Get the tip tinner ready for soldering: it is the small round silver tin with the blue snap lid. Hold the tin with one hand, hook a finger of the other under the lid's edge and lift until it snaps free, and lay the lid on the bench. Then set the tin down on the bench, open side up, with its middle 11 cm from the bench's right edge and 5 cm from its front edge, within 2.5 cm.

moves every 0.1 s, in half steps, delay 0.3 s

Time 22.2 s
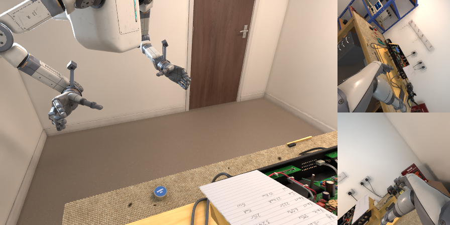C530 R436566371584510446449478417096t515488623i521606624m504606625r487607622l472604602e378518395 L503566437478499402404485522096t515512623i521394624m504394625r487393622l472396602e460549547

hold
Rm500498500
Ri498500500m500481499r500489501l500498501
Ri496500500m500456485r500458494l502476507
Ri495500500m502446462r502437467l506446496
Rm502461457r503451448l507440468
Ri498500500m502484470l505463455
Rl501490466
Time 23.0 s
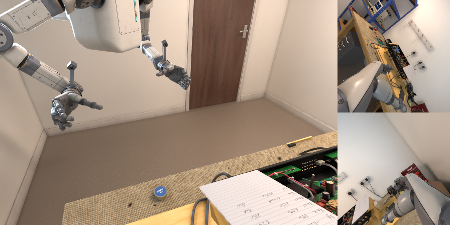C530 R436566371584510446449478417085t515488623i518605624m504571616r487575619l473588608e378518395 L503566437478499402404485522096t515512623i521394624m504394625r487393622l472396602e460549547

Rm500499494
Rm500500496r500500498l500502495
Rm500500497r500501496l501501497
Rr500501496 Li501500500r500511501l500502501
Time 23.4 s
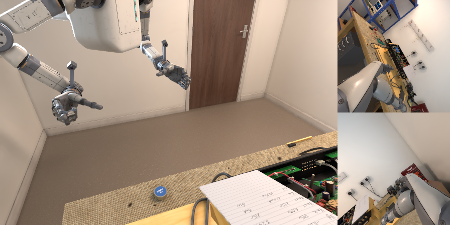C530 R436567371584510446449478417072t515488623i515605624m506544578r490539571l479538564e378518395 L503566437478499402404485522096t515512623i521394624m504394625r487393622l472396602e460549547

Rr500500498l500500499 Li502500500m501500500r500542494l502524507
Rr500500499 Li502500500m502500500r502563467l506554496
Lr503549448l507560468
Ll505537455
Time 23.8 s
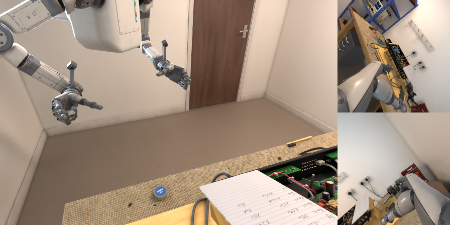C530 R436567371584510446449478417072t515488623i515606624m506544574r490540567l479539560e378518395 L503566437478499402404485522096t515512623i522395624m504394625r487402622l472398604e460549547

Ll501510466
hold
Rt500501500i500499500 Lt500499500i500501500m500501500r500499495l500499494
R508500501498496502500t500512501i500489501 L510508505502498502500t500488501i500515501m500512500
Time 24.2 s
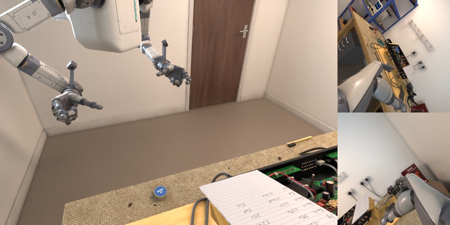C530 R436566371584510446449478417072t515488623i515606624m506544574r490540566l479539560e378518395 L503566437478499402404485522096t515512623i523394624m506394625r490460572l479463569e460549547

R522502504495488506500t500512501i500487501 L523520510505492507500t500488501
R543504508489478509500t500514501i500485501 L542538518511486511500t500486501i501512500m500512500
R561504512485470513500t500506501i500497501 L560556526516480518500t500487500m500512500
R577504515482460518500t500518500i500482500m500500498r500500498l500500499 L575568533520476520500t500494500i500505500m500510500
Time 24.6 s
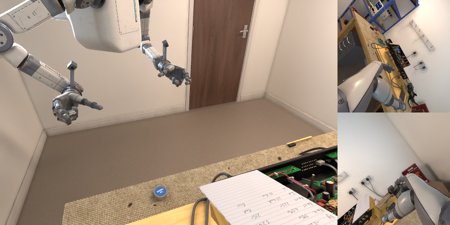C530 R437567371585510448451476416061t515495624i515598625m506544574r490540566l479539560e378518395 L504568438479500402403484520087t515505624i523405626m506401625r490459566l479461560e460549547

R586508520480454522500t500504500i500496500m501500500r499500500l501500500 L583574536522474522500t500495500i500505500m500505500
R582510522474454522500t500502499i500498499m500500501r500500501 L583574536524472524500t500494500m500502500
R576510521468454523500m500500501r500500501 L583576536526472525500t501479498i499509500m500508499r500500498l501499498
R566512522466458525500 L581576538526470527500t500493500i500505500m500505499r500500499l500499499
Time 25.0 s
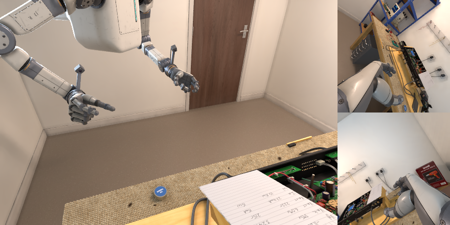C530 R451568375594516469477462410037t515511625i515581626m506544573r490540565l479539559e381519392 L518580444494510401405470503063t515492624i524413625m506415625r490459566l479461560e461550545

R560514524462460525500 L581576540527466529500t500506500i500499500m501499500r500500501l500500501e528518462
R552516525462460525500 L576578541525470532500r500500501l500500501
R546516520462460525500 L572580543518474540500
R542520518460464524500 L564580546516474548500m500499500
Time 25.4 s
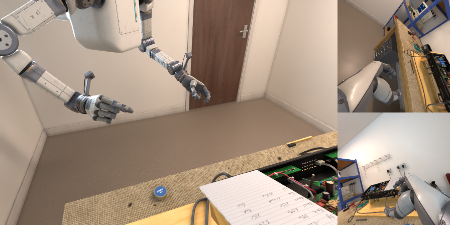C530 R468571381596529495513441421040t515509624i515584625m506544574r490540566l479539560e386520387 L537598452512529405415454475044t515480624i523421625m506421625r490459565l479461559e466553540

R537524516458468524500 L550574545515472556500
R531526509454468524500 L533558529506478565500
R526528502454470522500 L516538503490488567500
R518530496454472522500 L502506474474498562500
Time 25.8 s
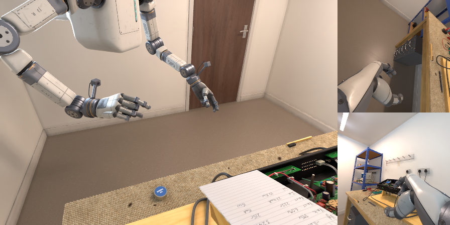C530 R478576385588547509545426450040t515509624i515584625m506544574r490540566l479539560e390518382 L552616462518547414440435452058t515490624i524417625m507417625r490459566l479461559e479555535

R513532489452474522500 L491474449459506554500
R510532481450476519500 L488444433448510543500
R508530475450478519500 L489422427441512535500
R507530471450478521500 L493410429435512524500
